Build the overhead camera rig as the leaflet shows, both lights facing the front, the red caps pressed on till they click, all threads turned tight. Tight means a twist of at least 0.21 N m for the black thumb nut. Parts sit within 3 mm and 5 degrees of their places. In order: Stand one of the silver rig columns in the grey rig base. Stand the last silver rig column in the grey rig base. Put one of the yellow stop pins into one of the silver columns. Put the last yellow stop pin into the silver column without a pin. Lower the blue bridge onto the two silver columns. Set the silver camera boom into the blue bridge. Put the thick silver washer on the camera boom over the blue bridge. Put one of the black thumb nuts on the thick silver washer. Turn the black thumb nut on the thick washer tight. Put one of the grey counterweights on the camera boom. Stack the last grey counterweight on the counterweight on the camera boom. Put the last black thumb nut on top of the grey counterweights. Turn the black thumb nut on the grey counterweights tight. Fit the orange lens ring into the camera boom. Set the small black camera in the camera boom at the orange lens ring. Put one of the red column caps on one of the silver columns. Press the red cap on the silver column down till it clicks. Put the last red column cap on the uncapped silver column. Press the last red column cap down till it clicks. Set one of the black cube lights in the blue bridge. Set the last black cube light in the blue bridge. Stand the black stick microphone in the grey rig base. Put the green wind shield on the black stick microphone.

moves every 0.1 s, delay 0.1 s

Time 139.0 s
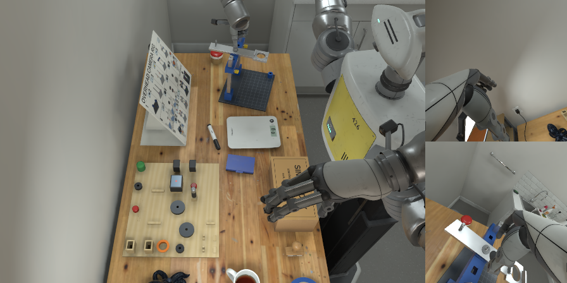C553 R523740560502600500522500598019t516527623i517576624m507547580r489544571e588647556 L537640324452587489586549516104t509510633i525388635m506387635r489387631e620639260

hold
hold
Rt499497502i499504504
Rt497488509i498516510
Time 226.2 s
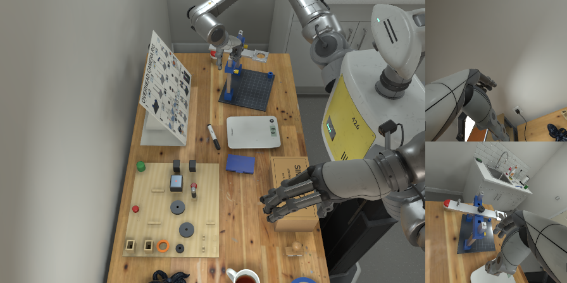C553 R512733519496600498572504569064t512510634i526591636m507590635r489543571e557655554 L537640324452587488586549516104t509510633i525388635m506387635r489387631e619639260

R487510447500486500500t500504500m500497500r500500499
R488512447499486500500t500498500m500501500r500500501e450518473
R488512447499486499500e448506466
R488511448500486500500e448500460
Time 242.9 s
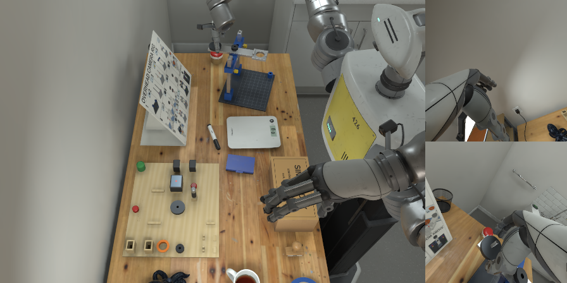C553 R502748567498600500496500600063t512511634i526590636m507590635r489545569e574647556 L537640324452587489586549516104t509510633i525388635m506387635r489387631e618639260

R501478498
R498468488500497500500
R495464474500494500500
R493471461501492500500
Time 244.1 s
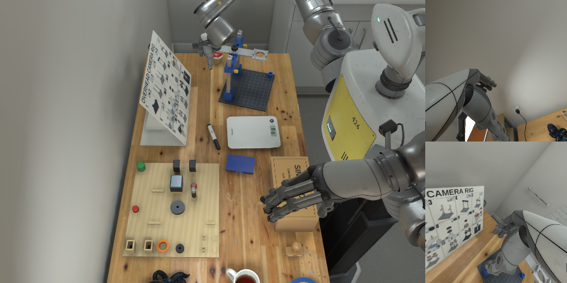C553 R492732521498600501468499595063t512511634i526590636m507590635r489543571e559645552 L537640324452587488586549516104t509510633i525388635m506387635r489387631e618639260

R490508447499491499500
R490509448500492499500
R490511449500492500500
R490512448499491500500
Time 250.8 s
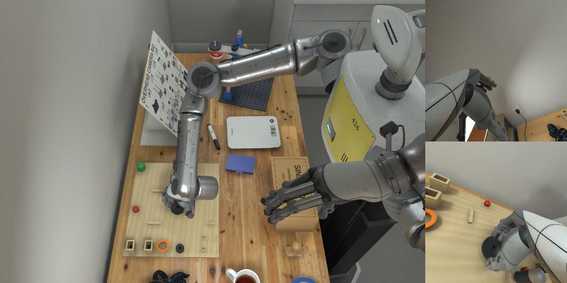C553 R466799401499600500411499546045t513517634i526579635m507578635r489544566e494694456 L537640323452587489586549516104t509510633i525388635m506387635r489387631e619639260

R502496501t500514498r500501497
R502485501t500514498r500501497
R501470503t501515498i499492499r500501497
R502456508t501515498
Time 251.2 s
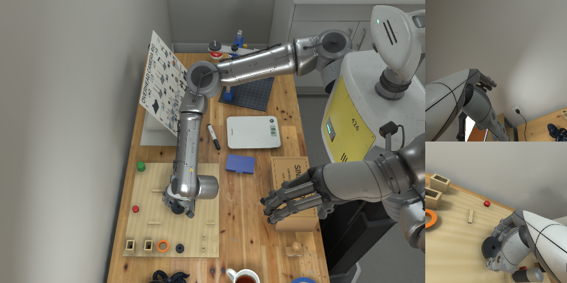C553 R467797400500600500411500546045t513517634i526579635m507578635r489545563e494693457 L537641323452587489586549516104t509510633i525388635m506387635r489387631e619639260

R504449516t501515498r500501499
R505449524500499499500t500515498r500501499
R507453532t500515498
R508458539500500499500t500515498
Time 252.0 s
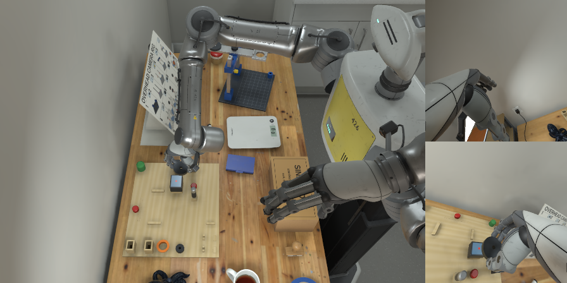C553 R471762423500600499411500545045t513517634i526579636m507578635r489546560e494664484 L537640323452587489586549516104t509510633i525388635m506387635r489387631e619639260

R511476552t500515498
R511478553t500515498
R512480554t500515498
R512482554500500499500t500515498
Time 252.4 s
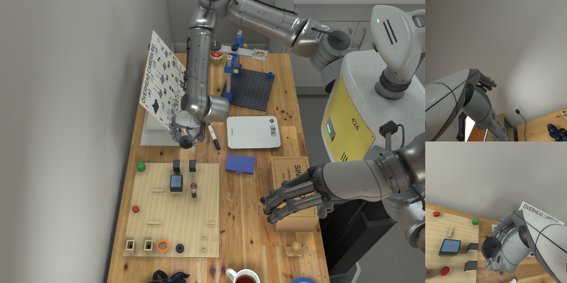C553 R475752445500600499411500545045t513517634i526579636m507578635r489546560e503654506 L537640323452587489586549516104t509510633i525388635m506387635r489387631e619639260

R511483553t500515498
R511484553t500515498
R512485554500501499500t500515498
R512486554t500515498e550489540
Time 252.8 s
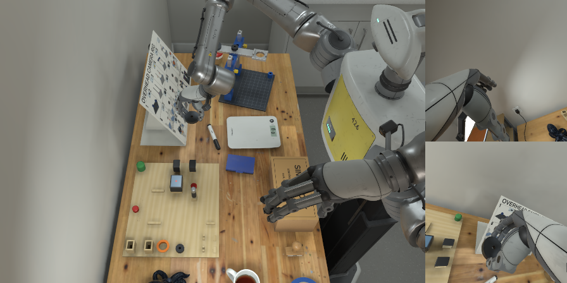C553 R480745467500600499411501545045t513517634i526579636m507578635r489546560e520647527 L537640324452587489586549516104t509510633i525388635m506387635r489387631e619639260

R513488554t500515498
R512488553t500515498
R512489553501500499500t500515498
R512490554t500515498
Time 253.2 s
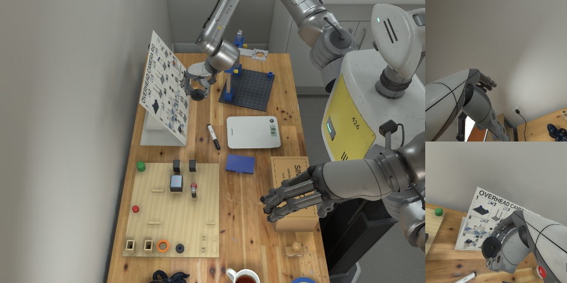C553 R485740490501600499411502546045t513517634i526579636m507578635r489546560e543644545 L537640324452587489586549516104t509510633i525388635m506387635r489387631e618640259

R512491554t500515498
R512491554t500515498
R512491554t500515498
R512492554t500515498
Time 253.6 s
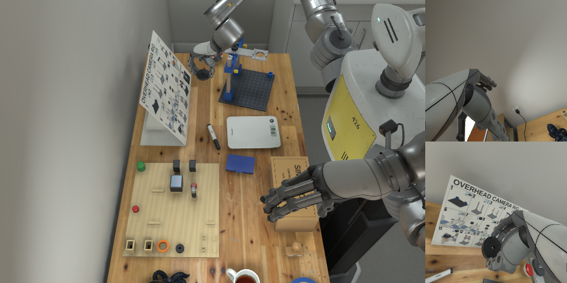C553 R489736513502600500411502546045t513517634i526579636m507578635r489546560e569645554 L537640324452587489586549516104t509510633i525388635m506387635r489387631e618640259

R512493554t500515498e546507505
R512494554t500515498e542508503
R513495554t500515498
R513496555500500500500t500515498
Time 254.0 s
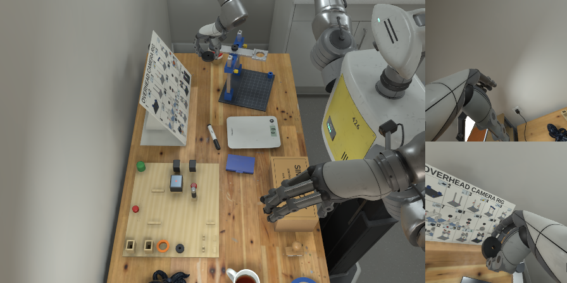C553 R494734537502600500411502546045t513517634i526579636m507578635r489546560e589648557 L537640324452587489586549516104t509510633i525388635m506387635r489387631e618640260

R512498553t500515498
R511500551t500515498e517503499
R510503543t500515498e511506500
R507508526t500515498e502502500
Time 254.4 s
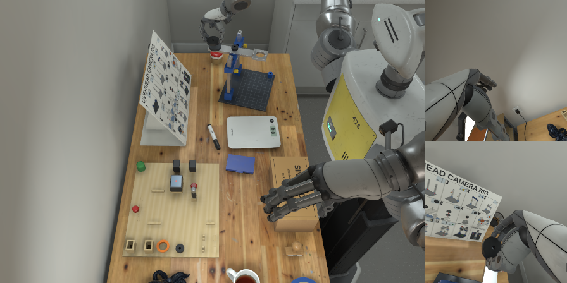C553 R498734560503600499411503546045t513517634i526578636m507578635r489546560e599649556 L537640324452587489586549516104t509510633i525388635m506387635r489387631e618640259

R505510511t500515498e497500500
R502505502t500515498
Rt500515498
Rt500515498
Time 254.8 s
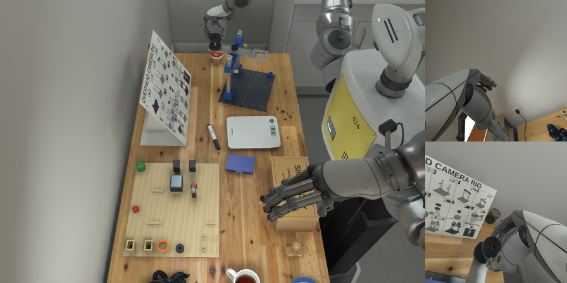C553 R500738568503600499411503546045t513517634i526578636m507578635r489546560e600649556 L537640324452587489586549515104t509510633i525388635m506387635r489387631e618640260

Rt500515498
Rt500515498
Rt500515498
R502498498t500515498
R502498497t500515498
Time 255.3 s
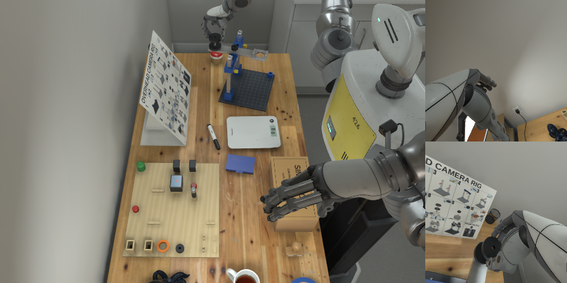C553 R500738567503600500411503546045t513517634i526578636m507578635r489546560e600649556 L537640324452587489586549516104t509510633i525388635m506387635r489387631e618639260

R502498497t500515498
Rt500515498
Rt500515498
R501498499499500500500t500515498
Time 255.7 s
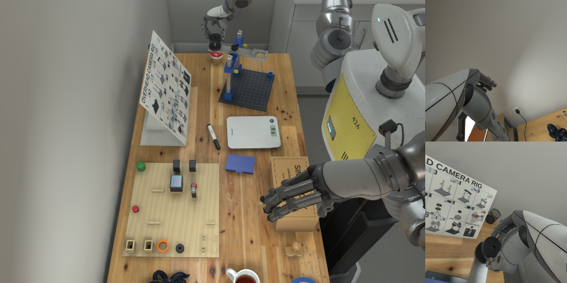C553 R500737567503600500411502546045t513517634i526578636m507578635r489546560e600649556 L537640324452587489586549516104t509510633i525388635m506387635r489387631e619639260

R501499499t500515498
R500501499500500500500t500515498
R500502499t500515498
R500501499t500515498
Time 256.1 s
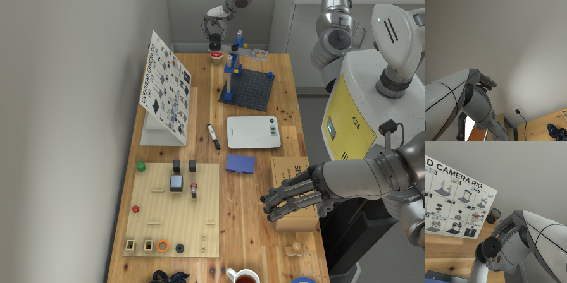C553 R500738567503600499411503546045t513517634i526578636m507578635r489546560e599649556 L537640324452587489586549516104t509510633i525388635m506387635r489387631e619639260

R501501499t500515498i499493499
R502501499t500515498
R502501499t500515498
R501501499t500515498
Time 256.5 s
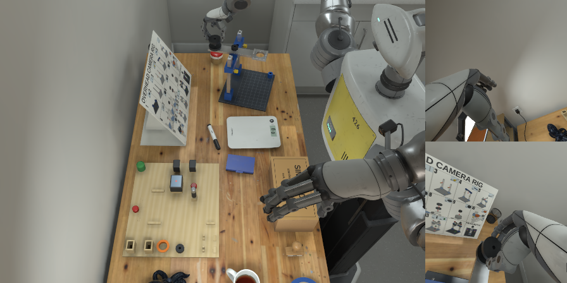C553 R500739567503600499411503546045t513517634i526579636m507578635r489546560e598649556 L537640324452587489586549516104t509510633i525388635m506387635r489387631e618639260

R501501499t500515498
R501502499t500515498
R502503499t500515498
R502504499t500515498
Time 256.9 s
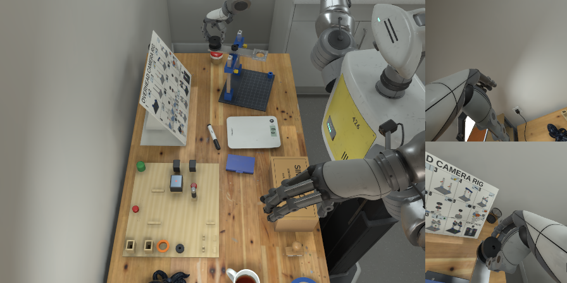C553 R500741567503600499411503546045t513517634i526579636m507578635r489546560e597649557 L537640324452587489586549516104t509510633i525388635m506387635r489387631e618639260

R502504499t500515498
R501504499t500515498
R501504499t500515498
R502503499t500515498
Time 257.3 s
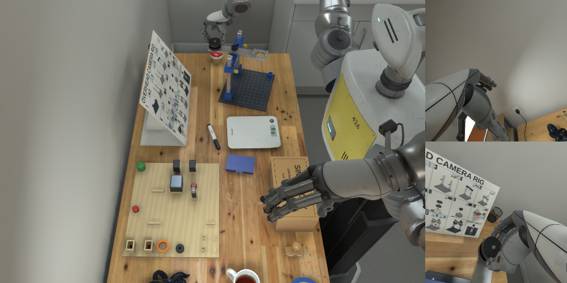C553 R500743567503600499411503546045t513517634i526579636m507578635r489546560e596649557 L537640324452587489586549516104t509510633i525388635m506387635r489387631e618639260

R502503499t500515498
R502504498t500515498
Rt500515498
R502500499t500515498
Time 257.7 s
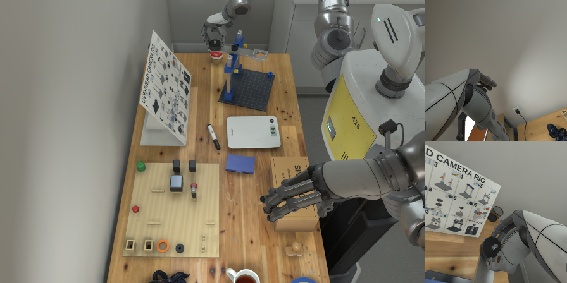C553 R500745567503600499411503546045t513517634i526579636m507578635r489546560e595648557 L537640324452587489586549516104t509510633i525388635m506387635r489387631e619639260

Rt500515498
Rt500515498
R501498499t500515498
Rt500515498
Rt500515498
Rt500515498
Rt500515498
Rt500515498
R502499499t500508499i499496499m500496499
Rt500501500i500499500m500499500
Rt500499500i500501500m500501500
hold
Rt500499500i500501500m500501500
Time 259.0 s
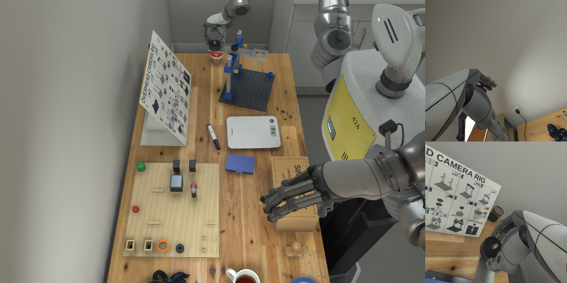C553 R500745566503600499411503546049t513515634i527581636m507580635r489546560e595648557 L537640324452587489586549516104t509510633i525388635m506387635r489387631e619639260

Rt500499500i500501500m500501500
Rt499495500i500505500m500505500r500500501
Rt499493500i499512500m500512500r500498505
Rt499495500i499509500m500509500r500499506
Rt500499500i499505499r500499506
Rt500502500i500500499r500499506
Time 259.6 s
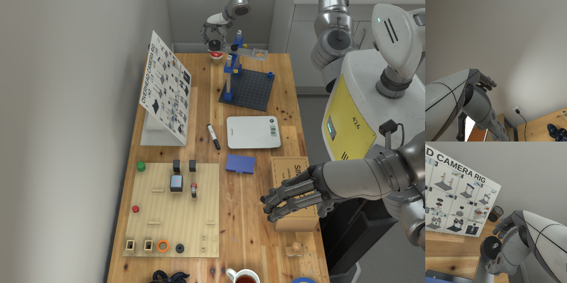C553 R500746566503600499411503546065t512509634i526591636m507590635r489545564e595648557 L537640324452587489586549516104t509510633i525388635m506387635r489387631e619639260

Rr500499505
R501496500
R501490500
R501486499
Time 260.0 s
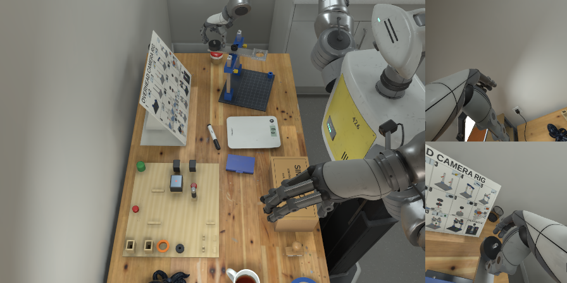C553 R500745566503600499411503546063t512511634i526591635m507590635r489544571e595648557 L537640324452587489586549516104t509510633i525388635m506387635r489387631e618639260

R501484499
R501488499
hold
R501498500
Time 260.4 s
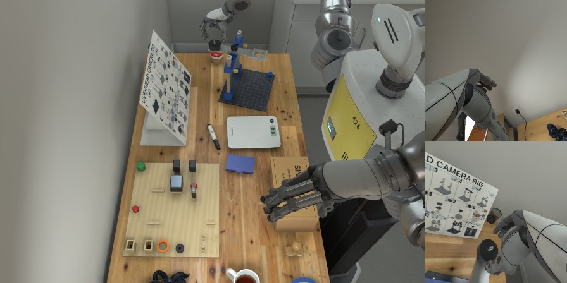C553 R500740566503600499411503546063t512511634i526591635m507590635r489544571e598648556 L537640324452587489586549516104t509510633i525388635m506387635r489387631e619639260

hold
hold
hold
hold
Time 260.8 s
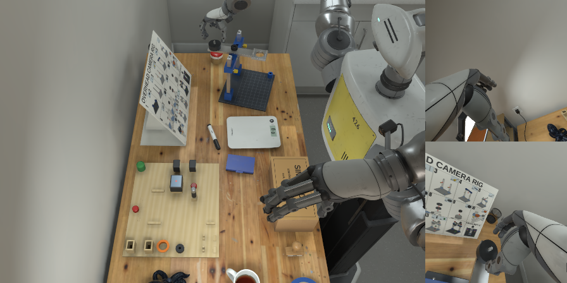C553 R500740567503600499411503546063t512511634i526591635m507590635r489544571e598648556 L537640324452587489586549516104t509510633i525388635m506387635r489387631e618639260

Rt500498500i499503501m500495498
Rt499491501i496510502m499480489
R501499499t497484500i494514501m499460466
Rt497482499i494517498m500464457
Rt498487498i494512497m501479459
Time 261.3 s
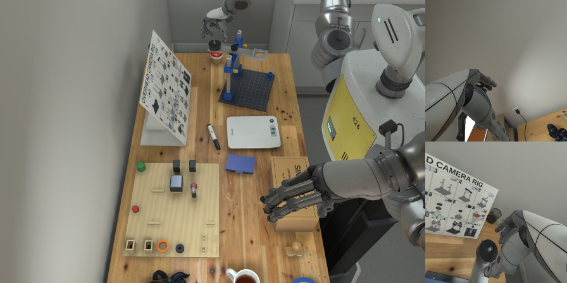C553 R500740566503600499411503546065t510499635i521603637m505558613r489544571e598648556 L537640324452587489586549516104t509510633i525388635m506387635r489387631e618639260

Ri496507498
hold
Rm500500497
hold
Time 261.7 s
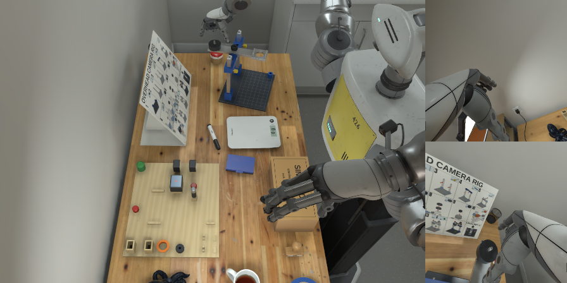C553 R500740566503600499411503546074t509490633i516613634m507547581r489544571e598648556 L537640324452587489586549516104t509510633i525388635m506387635r489387631e618639260

R501498497t501505501i500498501
R499494488500501500500t501508501i500495501
R498491476t502511501i500492501
R496494460500502500500t502511500i500491500e494501501
R494499449500503500500t502511500i500494499e486501502
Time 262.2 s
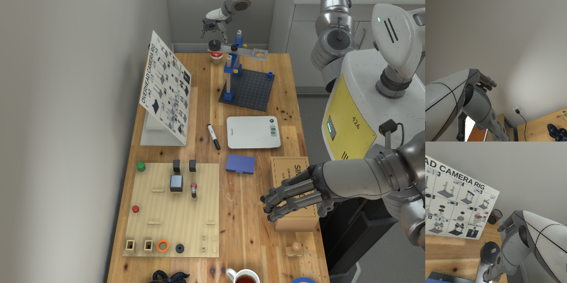C553 R499738562503600499412503546062t510498634i516604636m507547581r489544571e597648556 L537640324452587488586549516104t509510633i525388635m506387635r489387631e619639260

R493502444501503500500t502510500e474499501
R493505444501503500500t501506500i500496499e468498501
R493508445500503500500t501505500i500493500
R493508446500503500500t501504500i500490500
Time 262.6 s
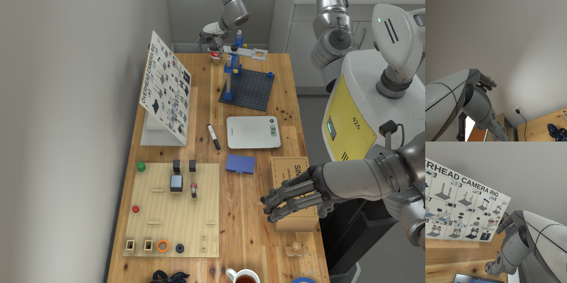C553 R496739539502600500414502550046t512510634i516598636m507547581r489544571e588648557 L537640323452587488586549516104t509510633i525388635m506387635r489387631e618640260

R494509446500503499500t500504500i500496500m500500499
R494510445500503500500t500499500i499500500
R494510445500503500500t500501500i500499500
R494510445500503500500t500502500i500495500
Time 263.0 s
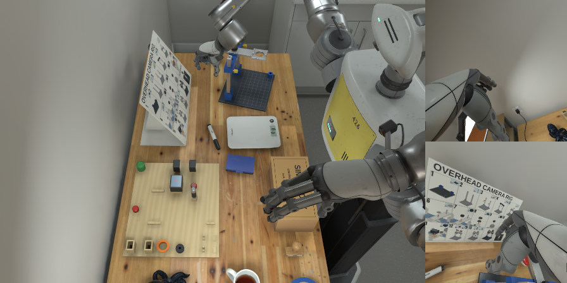C553 R493743517502600500416502554039t513514634i516591636m507547580r489544571e567646554 L537640324452587488586549516104t509510633i525388635m506387635r489387631e618640260

R494511446t500508499i501489499m500500498r500500498e433500472
R494512446500502500500t500499500i500499500m500500501r500500501
R493511446500503500500t500498500m500500501
R494512446500503500500
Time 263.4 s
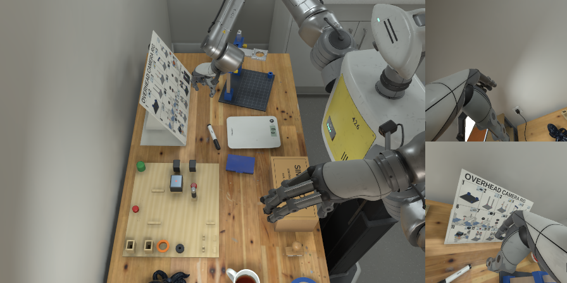C553 R489748493501600499418501557031t513518634i517583635m507547579r489544570e539646543 L537640324452587488586549516104t509510633i525388635m506387635r489387631e618639260

R494512447500503500500
R494512447500503500500e448514450
R494513447500503500500
R494513448500503500500
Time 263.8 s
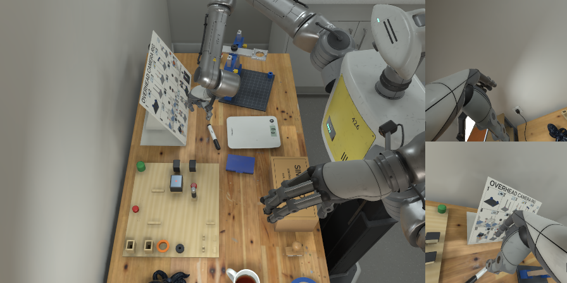C553 R486754470501600499421501561037t513514634i516588636m507547580r489544572e515652524 L537640323452587488586549516104t509510633i525388635m506387635r489387631e619639260

R494513447500503500500
R494513447500502500500
R493513448500502501500
R494514448499503501500
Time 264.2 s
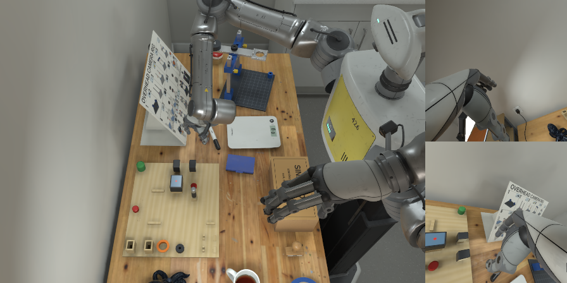C553 R483760447502600500424501565037t513514634i516588636m507547580r489544572e500661501 L537640323452587488586549516104t509510633i525388635m506387635r489387631e619639260

R494514449499503500500
R494513449499503500500
R493514449500502501500
R493514448500502501500
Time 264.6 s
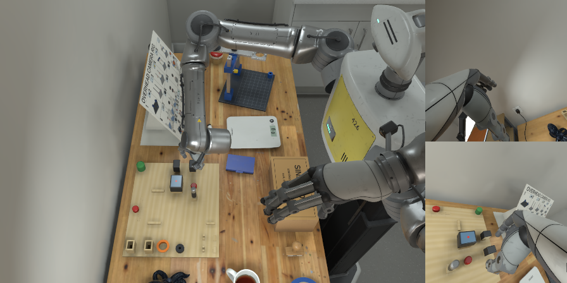C553 R480766425502600500427501569037t513514634i516588636m507547580r489544572e493670479 L537640323452587489586549516104t509510633i525388635m506387635r489387631e619639260

R494514449499503501500
R494514449499503501500
R493515449499502501500
R493515449499502501500
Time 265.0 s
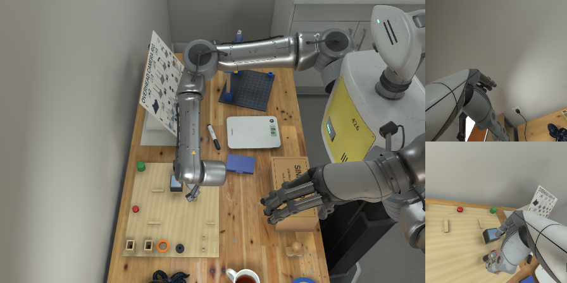C553 R477772402501600501430501572037t513514634i516588636m507547580r489544572e492679457 L537640323452587489586549516104t509510633i525388635m506387635r489387631e619639260

R493516450499503501500
R493516450499503501500
R493516450499502502500
R493517452499502502500
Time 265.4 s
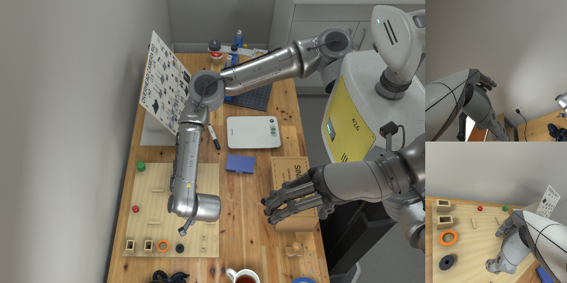C553 R474780380502600501434501575037t513514634i516588636m507547580r489544572e497688435 L537641323452587489586549516104t509510633i525388635m506387635r489387631e619639260

R494516461499502502500
R496513474
R498506488
R499501498499500501500
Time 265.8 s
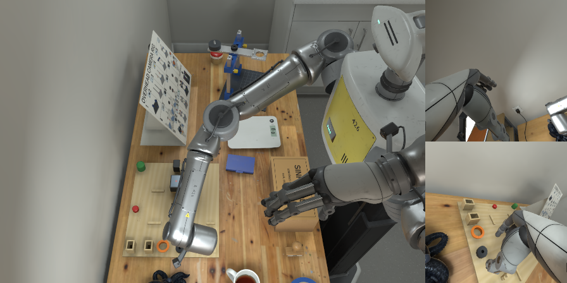C553 R472787362501600501436500577037t513514634i516588636m507547580r489544572e507697417 L537641322452587489586549516104t509510633i525388635m506387635r489387631e619639260

hold
hold
hold
hold
